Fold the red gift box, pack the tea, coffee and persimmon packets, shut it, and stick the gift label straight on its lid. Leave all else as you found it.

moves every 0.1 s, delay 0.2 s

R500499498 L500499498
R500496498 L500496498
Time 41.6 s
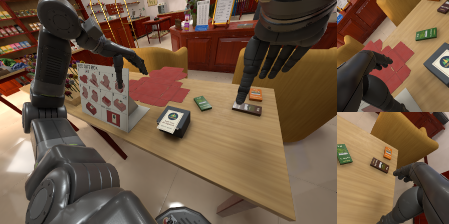C543 R541539302500600500567500574096t515488623i521606624m504606625r487607622l472604602e582503228 L462548347500600500433500426096t515512623i521394624m504394625r487393622l472396602e393554311 E542535

R499490497e498494501 L499490498e499494500
R499482497501500499500e496487499 L499482497501500499500e499486499
R498474497e495481498 L499474497e497478497
R499471497e494479497 L499471497e498474498
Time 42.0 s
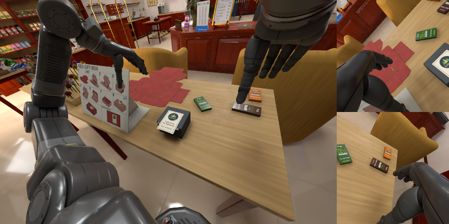C543 R541539302500600500567500574096t515488623i521606624m504606625r487607622l472604602e582504229 L462548347500600500433500426096t515512623i521394624m504394625r487393622l472396602e394555312 E542535

R500471498e494478497 L500471498e498472498
R501474499e494478497 L501473499e498472497
R501478499e495479497 L501477499e496475496
R501478499e495479497 L500478499e496475496
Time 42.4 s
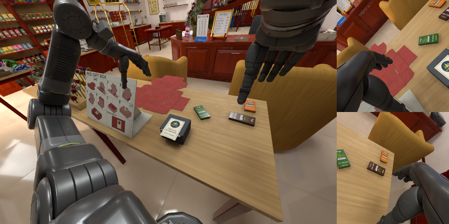C541 R546539306501600500568499574096t515488623i521606624m504606625r487607622l472604602e585507232 L467548352501600501433501426096t515512623i521394624m504394625r487393622l472396602e399556317 E542535

R501479499e495479497 L500478499e496475495
R500478499e495479498 L501477499e496474496
R501479499e495479498 L501478499e497475496
R501479500e496480498 L501479499e497476496
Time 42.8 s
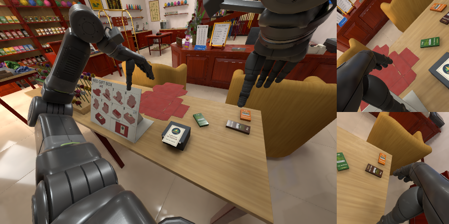C539 R550541311501600500568499574096t515488623i521606624m504606625r487607622l472604602e587509235 L471550356501600500432501426096t515512623i521394624m504394625r487393622l472396602e401556320 E542535

R502479500e496480499 L501479500e497475496
R501477500e496479499 L502477500e497473497
R502478500500500501500e496479499 L502477500500500501500e497472497
R502483500e498481500 L501481500e497476496
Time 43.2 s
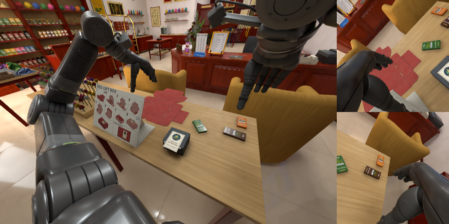C538 R554542314501600500568499574096t515488623i521606624m504606625r487607622l472604602e589511237 L475552360501600500432501426096t515512623i521394624m504394625r487393622l472396602e404556323 E542535

R502490500e499487501 L501488500e497484496
R501496500500500500500
L501500499
R501499499
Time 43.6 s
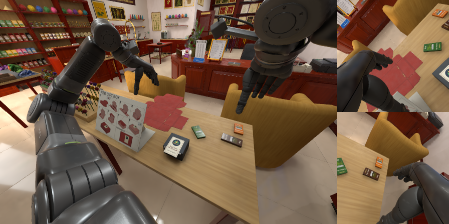C537 R556546317500600500568500573096t515488623i521606624m504606625r487607622l472604602e591512239 L477554363500600500432500426096t515512623i521394624m504394625r487393622l472396602e405555324 E542535

hold
hold
hold
hold
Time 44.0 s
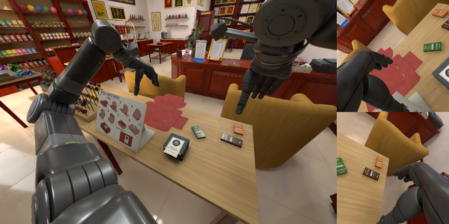C537 R556546317500600500568500573096t515488623i521606624m504606625r487607622l472604602e591512239 L478555363500600500432500426096t515512623i521394624m504394625r487393622l472396602e405555324 E542535

L500499500
L500500500499499500500
L500501500499498499500
L500502500499498499500
L500503500499498498500
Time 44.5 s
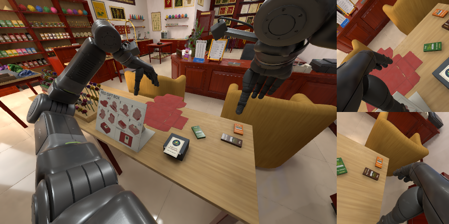C537 R556546317500600500568500573096t515488623i521606624m504606625r487607622l472604602e591512239 L477555363500600500433500426096t515512623i521394624m504394625r487393622l472396602e405555324 E542535

L500504501499497498500
L500505501499497498500
L501506501499496497500
Re498499501 L501508501498496497500e499511499
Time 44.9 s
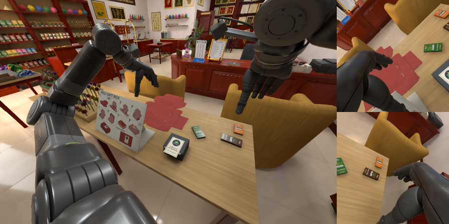C537 R556546317500600500568500573096t515488623i521606624m504606625r487607622l472604602e591512239 L477557364503600498435500424096t515512623i521394624m504394625r487393622l472396602e404557323 E542535

L502509502497496496500e501513499
L504509502497497496500e502513501
L507510501497497496500e502513501
L509510501497497496500e503514502
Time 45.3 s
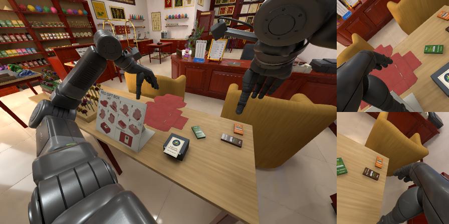C537 R556546317500600500568500573096t515488623i521606624m504606625r487607622l472604602e591512239 L478560365508600495439501420096t515512623i521394624m504394625r487393622l472396602e404560323 E542535

L511510500497497495500e505514503
L514511500497497495500e506515504
L517512498497498495500e506516504
L520511498497499495500e510516507
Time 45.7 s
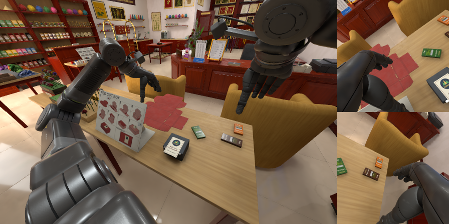C537 R556546317500600500568500574096t515488623i521606624m504606625r487607622l472604602e591512239 L481565365514599491443501418096t515512623i521394624m504394625r487393622l472396602e405565324 E542535

L524509497497500495500e511515508
L527509496497500495500e514514510
L530506494498501495500e516512511
L532505492498502495500e518511512
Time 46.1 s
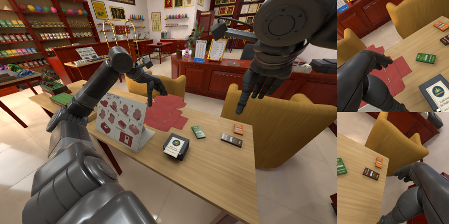C537 R556546317500600500568500573096t515488623i521606624m504606625r487607622l472604602e591512239 L490569364520597487444501417096t515512623i521394624m504394625r487393622l472396602e408570326 E542535

L534503490499503496500e519509513
L536502489499503496500e521506514
L538499487500504497500e523502515
L539498485500504497500e522498514
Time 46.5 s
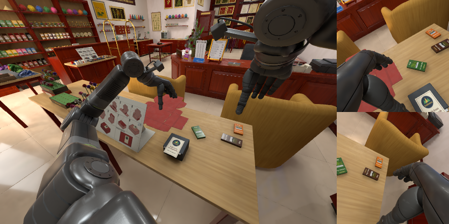C537 R556546317500600500568500573096t515488623i521606624m504606625r487607622l472604602e591512239 L502572361525595484441502419096t515512623i521394624m504394625r487393622l472396602e415573331 E542535

L538496484501504498500e522493514
L536495483502504498500e521491513
L535494481503505499500e519488512
L533494481504505500500e519485511
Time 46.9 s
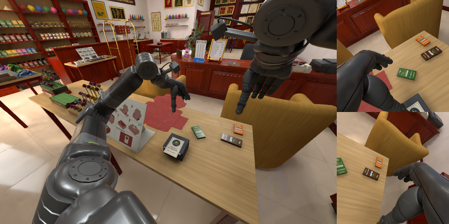C537 R556546317500600500568500573096t515488623i521606624m504606625r487607622l472604602e591512239 L517571356527595483437504422096t515512623i521394624m504394625r487393622l472396602e424573336 E542535

L532493480505505500500e518482510
L528493480505504501500e517480509
L526493481506503501500e517478508
L523493482506503502500e516477507
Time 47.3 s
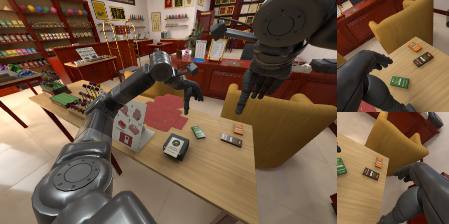C537 R556546317500600500568500573096t515488623i521606624m504606625r487607622l472604602e590512239 L530569349526596487432508427096t515512623i521394624m504394625r487393622l472396602e433568341 E542535

L520494484506503502500e515477505
L518494485506502502500e512477504
L515495486507502502500e512476502
L512495488507501502500e509476501
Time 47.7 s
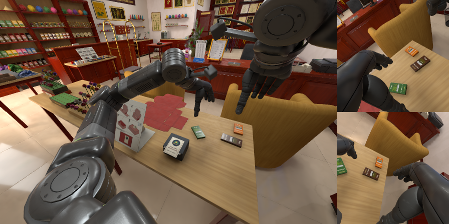C537 R556546317500600500568500573096t515488623i521606624m504606625r487607622l472604602e590512239 L538567343523597493429512431096t515512623i521394624m504394625r487393622l472396602e440559344 E542535

Re499499500 L510494490507501502500e508477500
L508496492506500502500e506479499
L507496493506500502500e506479498
L505496495506500502500e504482498
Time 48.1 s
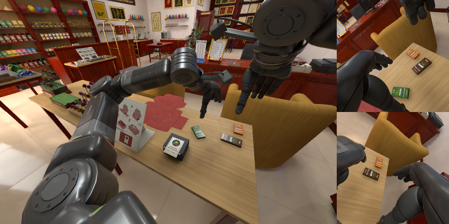C537 R556546317500600500568500574096t515488623i521606624m504606625r487607622l472604602e590512239 L543566339520598502427516433096t515512623i521394624m504394625r487393622l472396602e444550345 E542535

L504497496505500502500e504483497
L503497497504499502500e502486498
L502497497504499501500e501486497
L501497498503499501500
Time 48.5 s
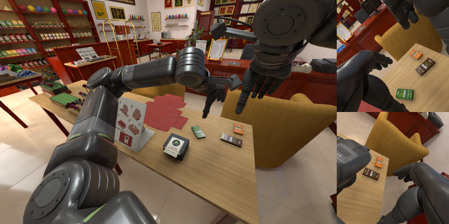C537 R556546317500600500568500573096t515488623i521606624m504606625r487607622l472604602e590512239 L544565338517598509427519434096t515512623i521394624m504394625r487393622l472396602e446542344 E542535

L500498498503499501500
Le500493498
hold
hold
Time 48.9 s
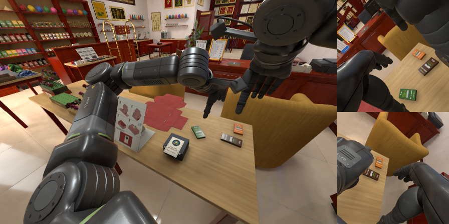C537 R556546317500600500568500573096t515488623i521606624m504606625r487607622l472604602e590512239 L545564338515598513428521434096t515512623i521394624m504394625r487393622l472396602e447538343 E542535

hold
L501498499
hold
hold
L500499498
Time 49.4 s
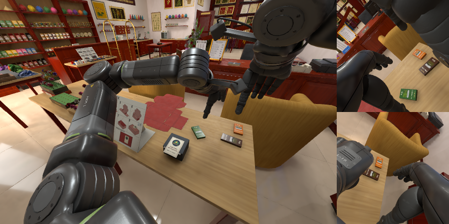C537 R556546317500600500568500574096t515488623i521606624m504606625r487607622l472604602e590512239 L545565338515598514428521434096t515512623i521394624m504394625r487393622l472396602e447537343 E542535

R499500498500500502500
R497501499501501505500
R496503499502501508500e504500496
R494504499502502511500e504497493
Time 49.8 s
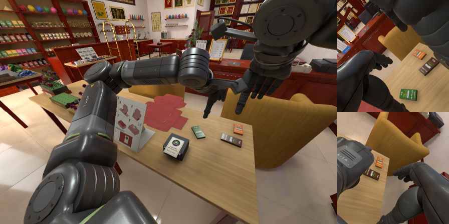C537 R556546317498600500568501573096t515488623i521606624m504606625r487607622l472604602e590512239 L545564338515598514428521434096t515512623i521394624m504394625r487393622l472396602e447536343 E542535

R493504498502503515500e506496490
R490504498503504519500e508497489
R489503498504505522500e510498487
R487502498504507526500e511497484
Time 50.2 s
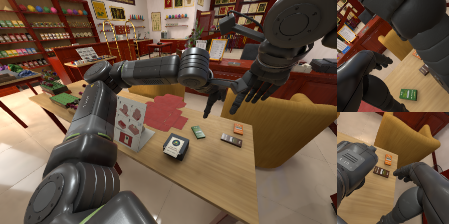C537 R553548318482598503569511571096t515488623i521606624m504606625r487607622l472604602e592512237 L545564338515598514428521434096t515512623i521394624m504394625r487393622l472396602e447537343 E542535

R486499498503510530500e511497483
R486494498503512534500e512497481
R488489499503515538500e514498479
R491482501503518541500e515499476
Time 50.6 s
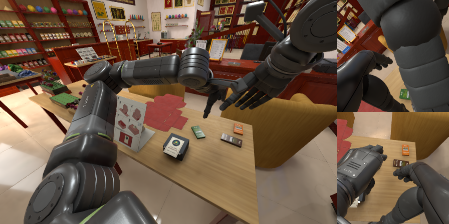C537 R546548318449585512569533565096t515488623i521606624m504606625r487607622l472604602e596510231 L545564338515598514428521434096t515512623i521394624m504394625r487393622l472396602e447536343 E542535

R496475503503521545500e514499475
R503468504502524549500e515501473
R509461506501527553500e515502472
R512454506499528559500e515505475
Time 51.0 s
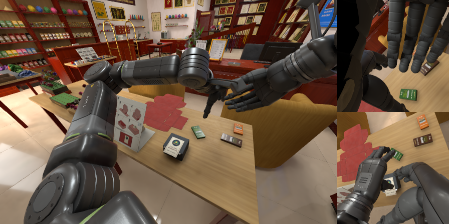C537 R541539320416544533555567551096t515488623i521606624m504606625r487607622l472604602e601510222 L545564338515598514428521434096t515512623i521394624m504394625r487393622l472396602e447536343 E542535

R513448506496527566500e515509479
R518446504492526571500
R528449502489525576500
R540458500488524576500
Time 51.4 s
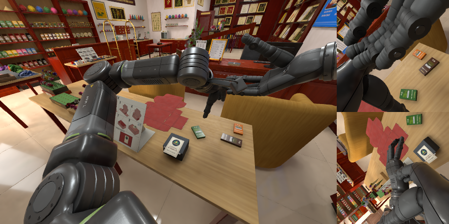C537 R546518325427476564501593536096t515488623i521606624m504606625r487607622l472604602e607511212 L545564338515598514428521434096t515512623i521394624m504394625r487393622l472396602e446536343 E542535

R551470498486523578500
R559485495486522578500
R562500492486521576500
R563514488486521575500e512517484
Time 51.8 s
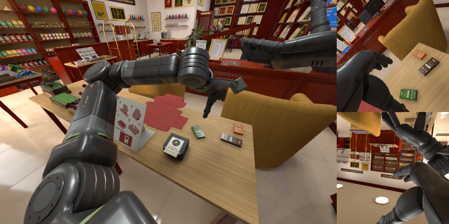C537 R566503326500448585426558535096t515488623i521606624m504606625r487607622l472604602e612516205 L545564338515598514428521434096t515512623i521394624m504394625r487393622l472396602e446537343 E542535

R560526484487521572500e511516483
R553537479488522569500e509514483
R546546475488523565500
R538550470489524561500
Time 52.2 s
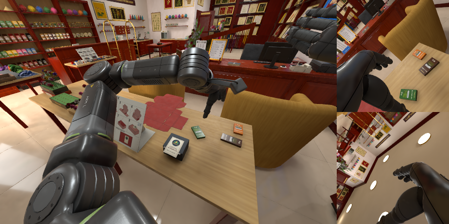C537 R592512321557496582419481556096t515488623i521606624m504606625r487607622l472604602e617523199 L545564338515598514428521434096t515512623i521394624m504394625r487393622l472396602e446537343 E542535

R530551467489524555500
R522551465489525550500e504509486
R515549464490525545500
R509544463490524539500
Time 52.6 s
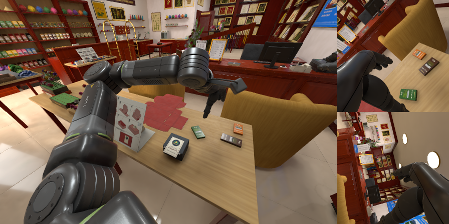C537 R606534309558557558475445579096t515488623i521606624m504606625r487607622l472604602e620530192 L545564338515598514428521434096t515512623i521394624m504394625r487393622l472396602e446537343 E542535

R504539464490522533500
R501534466491521528500
R500529469492519523500
R498524473492516519500
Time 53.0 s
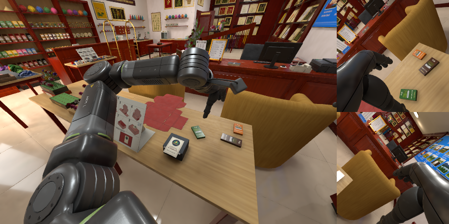C537 R609553294534588534529456585096t515488623i521606624m504606625r487607622l472604602e622533187 L545564338515598514428521434096t515512623i521394624m504394625r487393622l472396602e446537343 E542535

R498518477493513515500
R497513482495510511500
R498508488496506507500
R498504493498503503500
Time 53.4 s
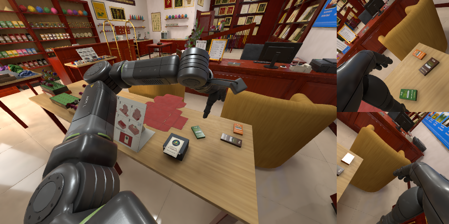C537 R608563283516597520555474580096t515488623i521606624m504606625r487607622l472604602e622535184 L545564338515598514428521434096t515512623i521394624m504394625r487393622l472396602e446537343 E542535

R499500497499501501500
R500499499
hold
hold
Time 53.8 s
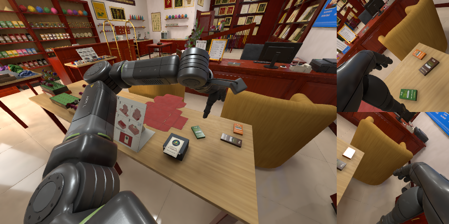C537 R607564281512598517560479578096t515488623i521606624m504606625r487607622l472604602e622536183 L545564338515598514428521434096t515512623i521394624m504394625r487393622l472396602e446537343 E542535

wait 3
R499498499
hold
hold
R499499499
hold
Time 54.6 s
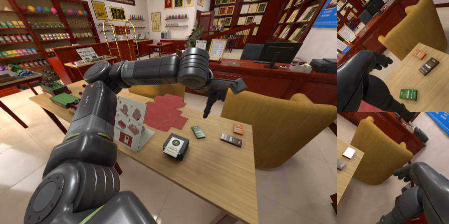C537 R607564281513598516559479578096t515488623i521606624m504606625r487607622l472604602e622536183 L545564338515598514428521434096t515512623i521394624m504394625r487393622l472396602e446537343 E542535

hold
B500503501
B499508502
B498515503
B496522505
B495529506
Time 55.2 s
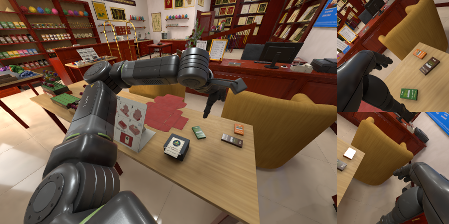C536 R607564281512598517559479578096t515488623i521606624m504606625r487607622l472604602e622536183 L545564338515598514428521434096t515512623i521394624m504394625r487393622l472396602e446537344 E542535

B494536508
B494542509
B493547511
B492553512
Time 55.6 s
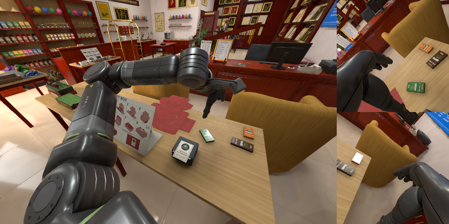C537 R607564281512598517559479578096t515488623i521606624m504606625r487607622l472604602e623535182 L544564339515598514428521434096t515512623i521394624m504394625r487393622l472396602e448537343 E542535

B491557513
B491561513
B490565514
B490568515
